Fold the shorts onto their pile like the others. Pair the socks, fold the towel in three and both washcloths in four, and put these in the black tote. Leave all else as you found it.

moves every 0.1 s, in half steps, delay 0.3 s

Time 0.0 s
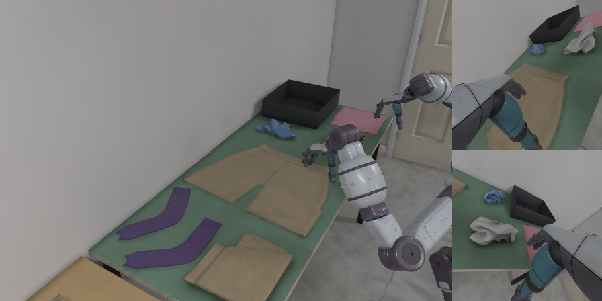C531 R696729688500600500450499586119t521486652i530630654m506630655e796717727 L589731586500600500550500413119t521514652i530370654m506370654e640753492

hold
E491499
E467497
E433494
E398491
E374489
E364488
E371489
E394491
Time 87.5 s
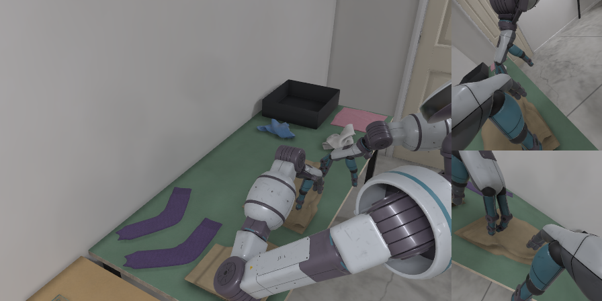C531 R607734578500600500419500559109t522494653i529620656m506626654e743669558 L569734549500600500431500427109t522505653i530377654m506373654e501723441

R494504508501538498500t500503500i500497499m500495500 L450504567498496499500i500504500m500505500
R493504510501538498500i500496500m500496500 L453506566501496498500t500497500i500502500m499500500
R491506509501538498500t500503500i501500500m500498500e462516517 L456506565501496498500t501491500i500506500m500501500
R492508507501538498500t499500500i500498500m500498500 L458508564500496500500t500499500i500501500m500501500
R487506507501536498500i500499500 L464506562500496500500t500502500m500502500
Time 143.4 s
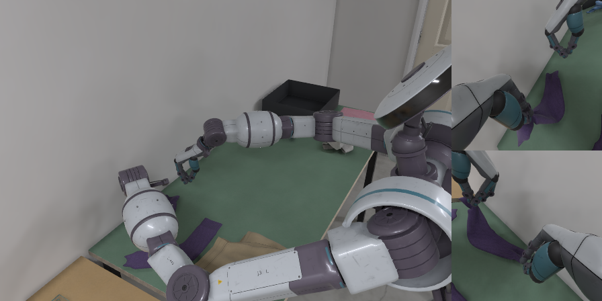C531 R453735582500600500404500528000t519551650i532566655m504565655e593681591 L414736534500600500537500407000t519451653i530443653m503438655e473695409

R475506498t501470501i499525500m501531500
R470510498500496500500t501481500i499518498m501520499
R467512497501496502500i499506498
R468514499501496502500t501498500
R468516499501496502500i499501499
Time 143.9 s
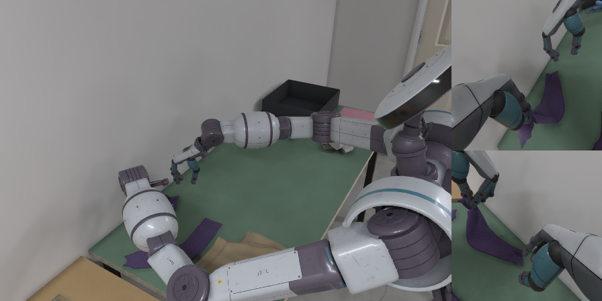C531 R450736582500600500404500527050t520523653i532594657m504592656e590681590 L414736534500600500537500407000t519450653i530443653m503438655e473695409

R468516499t501501500
R470518498501496502500m501499500
R473518499i499499500
R475520498501496502500
R476520496i500499500
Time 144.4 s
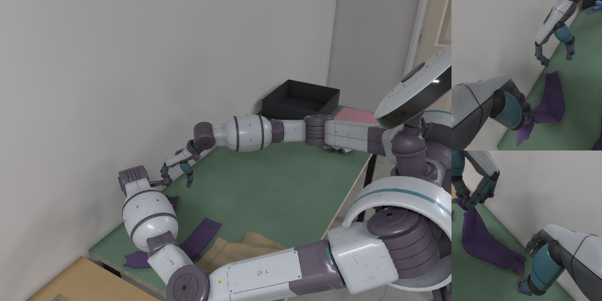C531 R442739581499600500403499524064t521516653i530600655m505600655e582683586 L414736534500600500537500407000t518450653i530443653m503438655e473695409

R477522498
R479524497
R480524499
R482528498e480504484
R481528500e480504484
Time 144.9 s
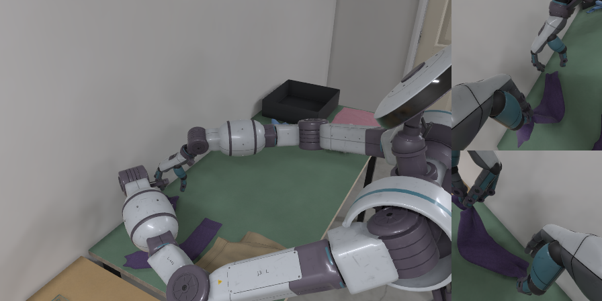C531 R436744581499600500402499521063t521516653i530599655m506599655e576685581 L414736534500600500537500407000t518450653i530443653m503438655e473695409

R483528499e483506485
R486530497
R490524499
R492518498
hold
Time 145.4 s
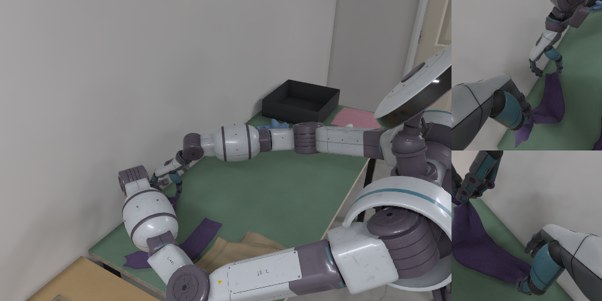C531 R431751580499600500402499521063t521516653i530599655m506599655e571686577 L414736534500600500537500407000t518450652i530443653m503438655e473695409

R499506498
hold
hold
hold
hold
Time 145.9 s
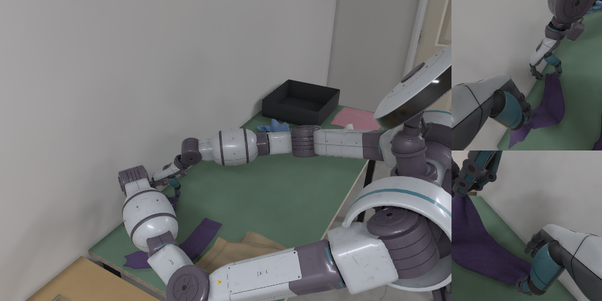C531 R429755580498600500402498521063t521516653i530599655m506599655e569688574 L414736534500600500537500407000t518450652i530443653m503438655e473695409

R500510500
R500518500
R500526500
R500524500
R500516500
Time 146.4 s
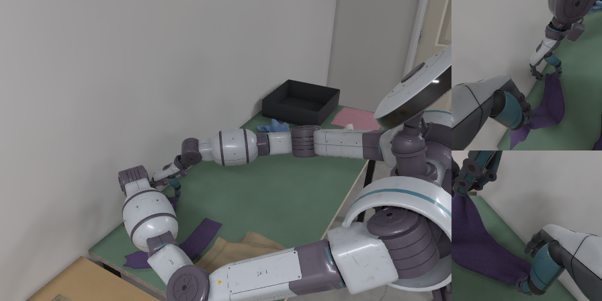C531 R429755580498600501402498521063t521516653i530599655m506599655e569688574 L414736534500600500537500407000t518450652i530443653m503438655e473695409

R500506500
L500500500
hold
hold
hold
